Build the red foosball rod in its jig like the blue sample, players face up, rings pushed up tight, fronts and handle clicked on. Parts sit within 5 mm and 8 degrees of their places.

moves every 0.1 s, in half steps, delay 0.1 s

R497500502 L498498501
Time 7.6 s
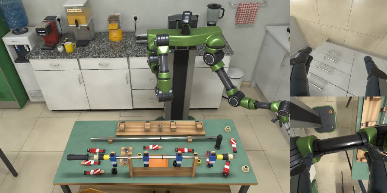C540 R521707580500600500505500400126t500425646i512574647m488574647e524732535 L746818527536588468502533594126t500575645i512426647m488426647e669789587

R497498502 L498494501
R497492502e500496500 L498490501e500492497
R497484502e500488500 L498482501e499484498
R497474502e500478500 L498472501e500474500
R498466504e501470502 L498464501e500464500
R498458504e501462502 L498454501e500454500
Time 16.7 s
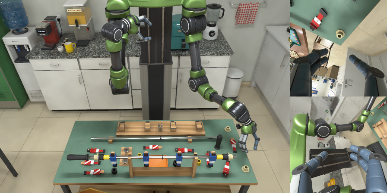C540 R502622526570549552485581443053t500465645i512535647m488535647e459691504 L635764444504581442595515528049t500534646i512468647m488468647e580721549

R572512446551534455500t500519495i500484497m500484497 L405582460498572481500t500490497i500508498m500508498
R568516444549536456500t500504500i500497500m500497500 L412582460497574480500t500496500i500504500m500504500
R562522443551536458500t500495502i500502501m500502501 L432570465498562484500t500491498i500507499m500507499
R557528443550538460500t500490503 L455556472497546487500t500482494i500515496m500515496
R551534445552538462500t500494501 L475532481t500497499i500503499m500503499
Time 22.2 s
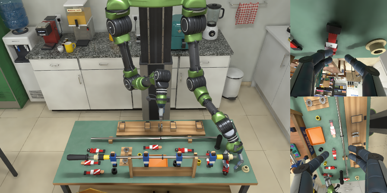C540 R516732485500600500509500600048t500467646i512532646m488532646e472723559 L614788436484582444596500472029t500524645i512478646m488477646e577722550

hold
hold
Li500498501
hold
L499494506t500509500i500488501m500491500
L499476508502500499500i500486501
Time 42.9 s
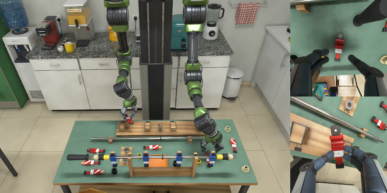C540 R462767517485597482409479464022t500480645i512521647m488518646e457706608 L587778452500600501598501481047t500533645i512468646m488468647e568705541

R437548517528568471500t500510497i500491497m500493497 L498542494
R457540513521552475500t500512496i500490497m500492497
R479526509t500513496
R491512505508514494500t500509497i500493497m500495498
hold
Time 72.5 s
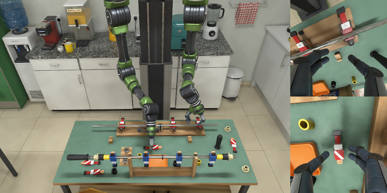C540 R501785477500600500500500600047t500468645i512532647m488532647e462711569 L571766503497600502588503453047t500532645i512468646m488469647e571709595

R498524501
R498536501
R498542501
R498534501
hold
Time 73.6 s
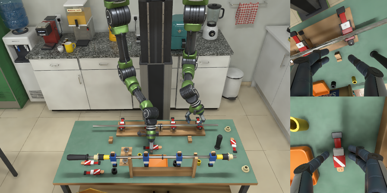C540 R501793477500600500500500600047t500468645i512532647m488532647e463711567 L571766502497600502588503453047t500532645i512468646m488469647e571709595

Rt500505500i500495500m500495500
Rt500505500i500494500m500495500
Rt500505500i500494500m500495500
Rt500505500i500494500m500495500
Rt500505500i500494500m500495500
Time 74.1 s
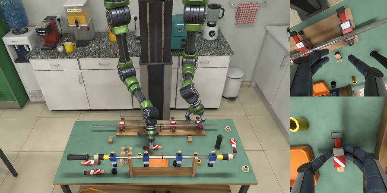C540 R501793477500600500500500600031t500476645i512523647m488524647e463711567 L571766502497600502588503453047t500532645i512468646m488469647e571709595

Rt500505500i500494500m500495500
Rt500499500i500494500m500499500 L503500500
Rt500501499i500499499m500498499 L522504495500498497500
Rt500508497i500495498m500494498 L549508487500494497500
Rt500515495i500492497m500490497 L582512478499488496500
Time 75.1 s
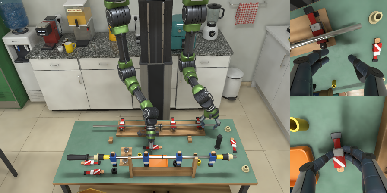C540 R501793477500600500500500600023t500480645i512518646m488521647e463711567 L596771496500600501593500463047t500533646i512468646m488469647e566710588

R476452519498522504500 L633532452498482497500
R454442536497546510500 L628534445498482497500
R433436558496570511500i500491497 L621540438499478498500
R417436573494582512500t500512496i500490497m500488497 L610542433499476498500
R410440583493588511500t500514495i500489496m500487496 L586544438498476501500
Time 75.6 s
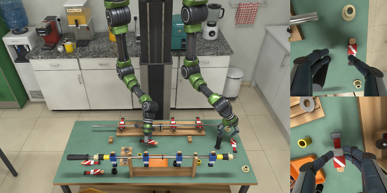C540 R493783483496600499527502596023t500480645i512518646m488521647e460711573 L622779485501600501597499476047t500533646i512468646m488469647e570711570

R407442589492590509500t500515495i500488496 L557540450498478501500
R403448594494590505500 L531528468
R401454598493588501500
R399464598495588497500
R396474597495588494500
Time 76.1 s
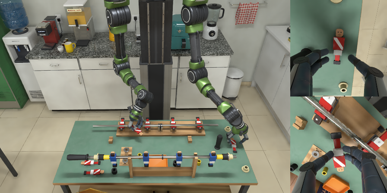C540 R474772501492600498578507562022t500480645i512518646m488521647e452711587 L633785476500600500599500487047t500533646i512468646m488469647e578708554

R395490593498590491500
R399504585500588490500
R417520566503574490500
R439528545502552493500
R465524527502530496500
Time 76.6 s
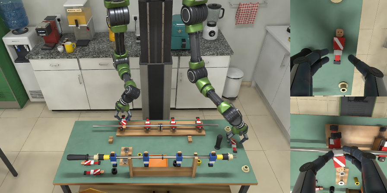C540 R454771517499600500600501508022t500480645i512518646m488521647e450708602 L632785476500600500599500487047t500533646i512468646m488469647e578708554

Rt500512496i500490497m500488496
Rt500509497i500492498m500490497
hold
Ri500492497
Rt500510497
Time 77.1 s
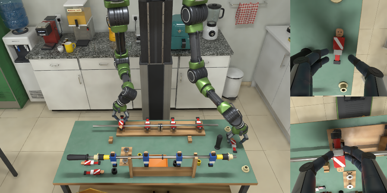C540 R451774520500600500600500499023t500480645i512518647m488521647e452708603 L632785476500600500599500487047t500533646i512468646m488469647e578708554

R498504504497500500500
R501514507493502498500
R499520508492504496500
R501518507
R498518504
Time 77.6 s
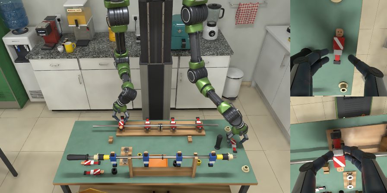C540 R451776520501600497600498497023t500480645i512518646m488521647e451707605 L632785476500600500599500487047t500533646i512468646m488469647e578708554

R500520503
R498518501
R498512501
R500504503t500512496i500491497m500489496
R500496503t500513495i500490497m500488496
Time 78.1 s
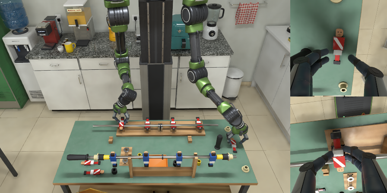C540 R451778520502600496600498497022t500480645i512518646m488521646e452707605 L633785476500600500599500487047t500533646i512468646m488469647e578708554

R500492503t500515495i500489497m500487496
hold
Rt500510497i500493498m500490497
Rt500511496i500491497m500489496
Rt500513496i500490497m500487496
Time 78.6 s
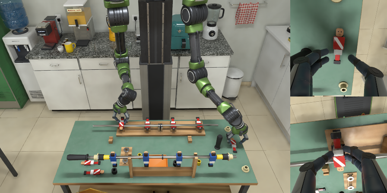C540 R451778520502600497600498497023t500480645i512518646m488521647e451707605 L632785476500600500599500487047t500533646i512468646m488469647e578708554

Rt500515494i500489496m500486495
hold
Rt500508497i500494498m500492498 L500506503500498500500
Rt500501500i500499500m500499500 L498522504
Rt500498500i500501500m500501500 L497534505
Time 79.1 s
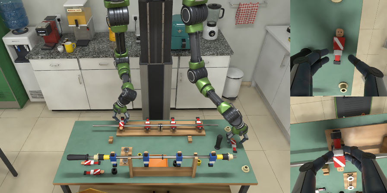C540 R452778520502600497600498497023t500480645i512518646m488521647e451707605 L632786476500600500599500488047t500533646i512468646m488469647e578708554

Rt500497500i500503500m500503500 L498540507
Rt500497500i500504500m500504500 L498532504
Rt500493500i500509500m500507500 L498520504
Rt500491500i500511500m500508500
hold
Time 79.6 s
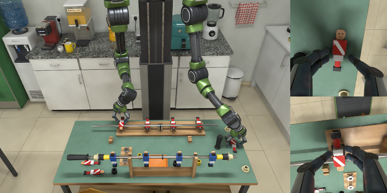C540 R452777520502600497600498497036t500473645i512525647m488527647e451707605 L632793477500600500599500488047t500533646i512468646m488469647e579708552

hold
hold
Lt500497500i500503500m500504500
Lt500495500i500505500m500505500
Lt500495500m500505500
Lt500495500i500505500m500506500
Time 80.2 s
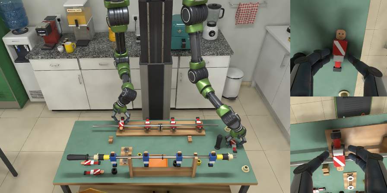C540 R452777520502600497600498497047t500468645i512531647m488532647e451707605 L632793477500600500599500488041t500529646i512471646m488472647e579708552

Lt500495500i500505500m500506500
Lt500495500m500506500
Lt500495500i500504500m500506500
Lt500495500i500504500m500506500
Lt500495500i500504500m500506500
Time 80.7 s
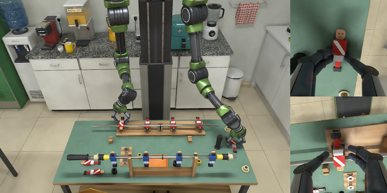C540 R452777520502600497600498497047t500468645i512531647m488532647e451707605 L632793477500600500599500488027t500522646i512477646m488480647e579708552

Lt500498499i500501500m500502499
Lt500492497i500505498m500506497
Lt500486495i500510497m500510496
R498498501 Lt500484493i500512496m500513495
R497484500498504497500 Lt500489496i500509498m500509497
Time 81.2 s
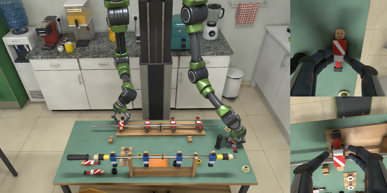C540 R452777520502600497600498497047t500468645i512531647m488532647e451707605 L632793477500600500599500488023t500520645i512478646m488482646e579708552

R495468497493510495500 Lt500491497
R489464489481532489500
R484470480470554481500
R476478470461572477500
R472482461457582475500 L500496503
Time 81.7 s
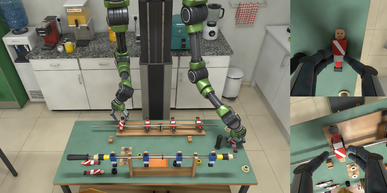C540 R450772517508598484597489478047t500468645i512531647m488532647e453707607 L632793477500600500599500488023t500520645i512478646m488482646e579708552

R467486455459586477500 L500486503
R462488448461588480500 L498470504498496501500
R458492444464590480500 L493456508487480506500
R457496442465592482500 L487448513473458511500
R454500442466592483500 L479446522461438515500
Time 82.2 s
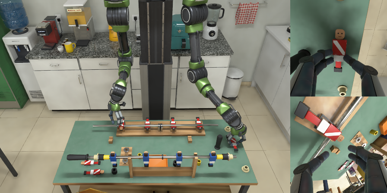C540 R443770506503588453564462433047t500468645i512531647m488532647e459707607 L632788477499600496600501494023t500520645i512478647m488482646e578708554

R454504442468594485500 L473442527455426517500t500490497i500509497
R453506440470594485500 L464442531454420519500t500488496i500511497m500511497
R453508437472594487500 L455442533454418519500t500486495i500512496m500512496
R453510437472594487500 L444444536455416520500
R453512437472594487500 L434448539456416522500
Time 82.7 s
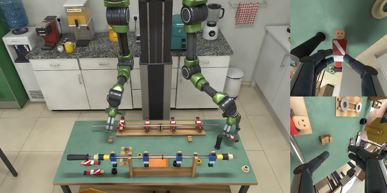C540 R433770493475577442506441419047t500468645i512531647m488532647e459709597 L625776482498593463588519543022t500520645i512478646m488482647e571711569

R455512439472594487500 L425450544457414523500
R456514441473594485500 L417454547459414525500
R459514441473594485500 L410458548461414525500
R461516441475596484500 L405464547464416528500
R465516443474594483500 L400470548468418530500
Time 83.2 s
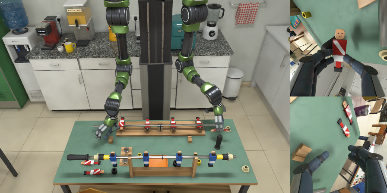C540 R423774480446571455452430447047t500468645i512531647m488532647e458711582 L608766490515579440544549575022t500520645i512478646m488482647e562710589

R467516445472594481500 L399476549471420531500
R468516446472594481500 L397484548475422533500
R471514447473594478500 L397490548479424535500
R472514448473592475500 L395494547483426536500
R474514451472592474500 L392498547485428540500
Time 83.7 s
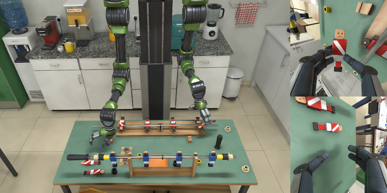C540 R416777468434573484425434505047t500468645i512531647m488532647e455710564 L587762499534572440487567573022t500520645i512478646m488482647e564707605

R477514455472590471500 L388504545491426543500
R480514455471590469500 L383510546494426548500
R482514458470588465500 L381516546501424553500
R485512461469588464500 L381520546507424558500
R486512466469586461500 L385524542515426562500
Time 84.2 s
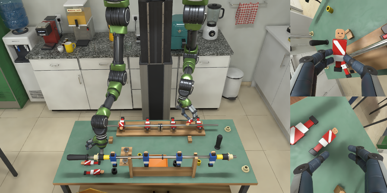C540 R412781459449586507436457563047t500468645i512532647m488532647e450706549 L564763509539581456433558547022t500520645i512478646m488482647e575705609

R488512469468584459500 L391528540522428564500
R489512473468582456500 L405530534531432565500
R491512479467580455500 L419532526538438564500
R493512485471574457500 L438532518538452554500
R494510489475562461500 L456530512532468541500
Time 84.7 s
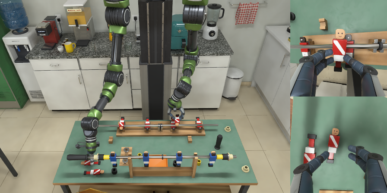C540 R410784453484598508478489597047t500468645i512532647m488532647e445704544 L543770517514598488402515512022t500520645i512478646m488482647e576706605

R495506494482542474500 L475520507520482525500t500488496i500511496m500511496
R499502498489522486500 L490510503t500491497i500509497m500508497
hold
hold
R501498502
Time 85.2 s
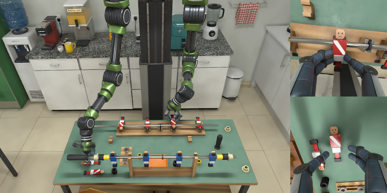C540 R410786451500600500501500600047t500468645i512532647m488532647e443704545 L539773518500600500400500502023t500520645i512478646m488482646e572707602

R501498502500500500500
hold
hold
L501500502
hold
L501500502
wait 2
L504510502497504500500
L507520505495508497500
L507522505
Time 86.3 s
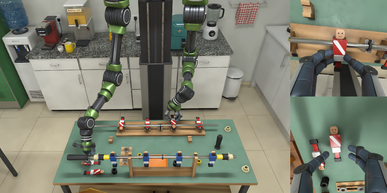C540 R410786451500600500501500600047t500468645i512532647m488532647e443704545 L539774518500600500400500502023t500520645i512478646m488482646e572707602

L504520505
L501518502
L501520502
L501516502
L501510502t500490497
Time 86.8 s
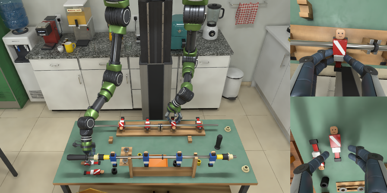C540 R410786451500600500501500600047t500468645i512532647m488532647e443704545 L539778518501600498400501505023t500520645i512479646m488482646e572707602

L501500502t500488496i500510497m500509497
L503494500t500487496i500511497m500511497
L503492500t500486495i500512496
hold
hold
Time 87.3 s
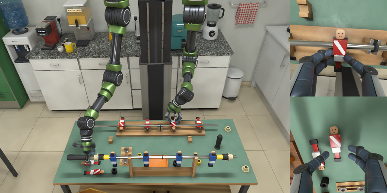C540 R410786451500600500501500600047t500468645i512532647m488532647e443704545 L539778518501600498400501505022t500520645i512479646m488483646e572707602

hold
hold
R501512494 Lt500493498i500506498m500506498
R501526489 Lt500499500i500501500m500501500
R503536488 Lt500501500i500498500m500498500
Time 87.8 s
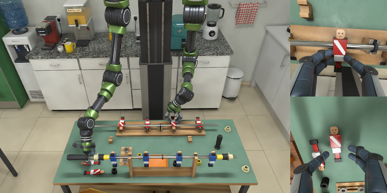C540 R410787451500600500501500600047t500468645i512532647m488532647e443704545 L539778518501600498400501505023t500521645i512479646m488483646e572707602

R502538493 Lt500502500i500497500m500497500
R502526499 Lt500503500i500496500m500496500
Lt500508500i500492500m500490500
Lt500511500i500492500m500489500
Lt500508500i500495500m500491500
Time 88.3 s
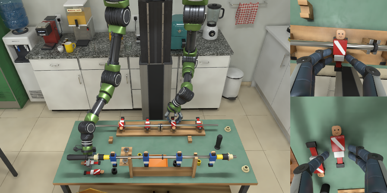C540 R410793449500600500501500600047t500468645i512532647m488532647e441702540 L539777518501600498400502505037t500528645i512472646m488475647e572707602

Lt500503500
Li500499500
R501500502t500504500i500495500m500494499
hold
Rt500504500i500495500
Rt500504500i500495500m500495500
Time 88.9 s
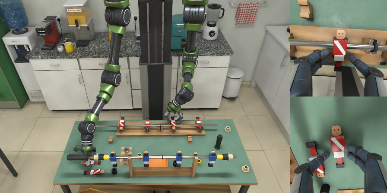C540 R410793449500600500501500600041t500470645i512528647m488528646e441702540 L539777518501600498400502505047t500533645i512469646m488469647e572707602

Rt500504500i500495500
Rt500504500i500495500m500496500
Rt500504500i500495500m500496500
Rt500504500i500495500m500496500
Rt500504500i500495500m500496500
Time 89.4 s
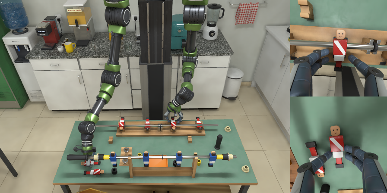C540 R410793449500600500501500600029t500476645i512522647m488522646e441702540 L539777518501600498400502505047t500533645i512469646m488469647e572707602

Rt500499500i500500499m500496500
Ri500500499m500496500 L502490503
Rm500496500 L506472501
Rm500496500 L528458493497498500500
Rm500501500 L564452478492492499500
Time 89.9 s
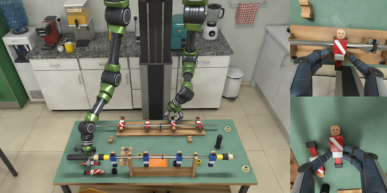C540 R410793449500600500501500600027t500475645i512521646m488517646e441702540 L540776518501600498400502505047t500533645i512469646m488469647e572707602

Rt500507498i500496499m500497499 L595458466486488498500
Rt500513496i500491498m500492497 L615468455485486497500
R502490503t500516494i500488496m500488495 L621476450485486497500
R505476506t500514495m500487495 L625482445485488497500
R525462516502490499500i500487496 L624484441483488495500
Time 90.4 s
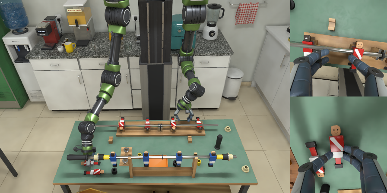C540 R410793449500600500501500600023t500478644i512520646m488516646e441702540 L557768511502599490400502498047t500533645i512469646m488469647e564707603

R558456531503472500500 L624484438483488495500
R592454542506456501500 L623484436482488496500
R616460551508448501500i500488496 L622486435482488496500
R628464552508448501500 L622486435482486496500
R633470553508452501500 L620486433481486495500
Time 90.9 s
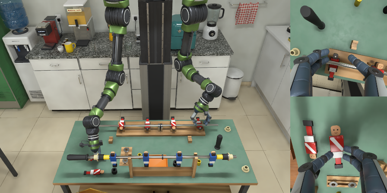C540 R422785455499600502481498598022t500479644i512520646m488516646e447707550 L583765497505598478401503489047t500533645i512469646m488469647e560710590

R635476554507456499500 L620488436476484496500
R635478554506458498500 L620490436473484495500
R636480556506462498500 L622494442469482496500
R636480556505464496500 L624498451466480496500
R637482555505466496500 L617502461465478494500
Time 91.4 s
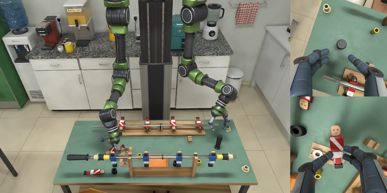C540 R450779466497600506451493587022t500479644i512520646m488516646e455710563 L608763483510592463403502478047t500533645i512469646m488469647e567711576

R636482553505468496500 L600502472468480495500
R636484553505470496500 L572502482475486497500
R635484554502470496500 L539500492486492498500
R635486554502472496500 L517500499493496498500
R635486554502472496500 L504498502
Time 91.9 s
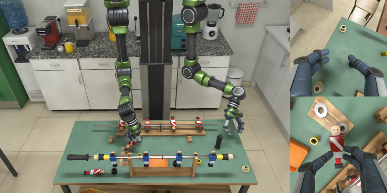C540 R478776477496600508432491573022t500479644i512520646m488516646e458711571 L627763477517583447406498466047t500533645i512469646m488469647e571711572

R635486554502472496500
R636486553501472494500
R636486553501472494500
R637486555501474494500
R637488555499474496500
